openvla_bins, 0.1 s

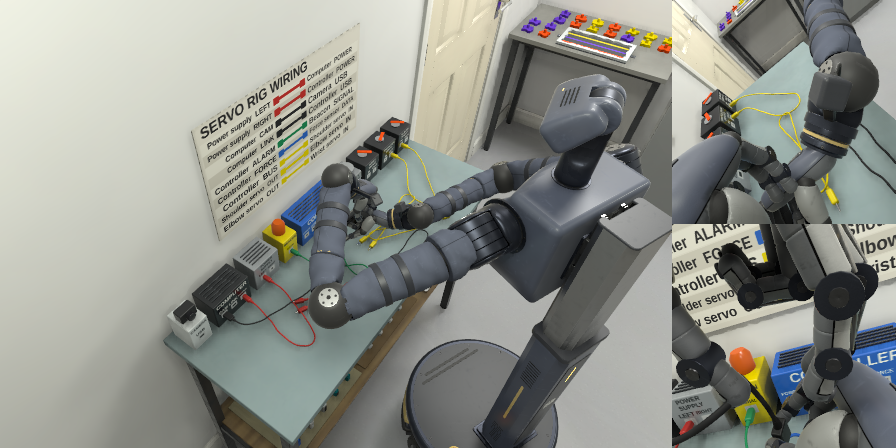R 23 30 1425, -74 67 10, -57 -70 42, 2, tips 15 36 124, 16 62 125, 7 44 64, -10 41 57, -22 41 52. L 76 -27 1357, 0 68 73, -59 59 -55, 28, tips 15 -25 124, 24 -68 125, 6 -68 125, -10 -40 66, -22 -39 60. Base. Camera 1172, 0 -68 -73

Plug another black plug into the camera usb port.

128 128 128 128 128 128 0 128 128 128 128 128 128 128 128 128 128 128 127 128 128 128 127 127 126 128 128 128 75 128 128 128 128 128 128 128 128 128 128 128 128 128 128 128 128 128 128
